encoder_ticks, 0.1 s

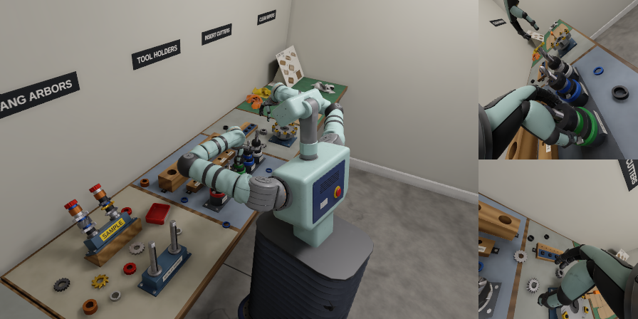R joints 72 85 -39 107 101 -105 93, 554 -363 235, 0 0 -100, 93 -36 0, 58, tips 13 4 104, 20 74 106, 5 74 105. L joints 95 37 -71 107 87 -72 59, 469 -77 128, -1 1 -100, -56 83 1, 53, tips 13 -7 105, 20 -72 105, 5 -72 105. Torso joints 182. Base. Camera -407 944 1002, 55 -64 -55, -73 -68 6
2870,3017,1605,3269,3194,851,3106,58,13,4,104,20,74,106,5,74,105,3128,2468,1241,3262,3039,1229,2722,53,13,-7,105,20,-72,105,5,-72,105,182,0,0,2048

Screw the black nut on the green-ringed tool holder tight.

2868,3016,1604,3269,3192,854,3105,58,12,4,104,20,74,105,5,74,106,3193,2428,1181,3291,2988,1060,3167,53,13,-7,105,20,-73,105,5,-72,105,183,0,0,2048
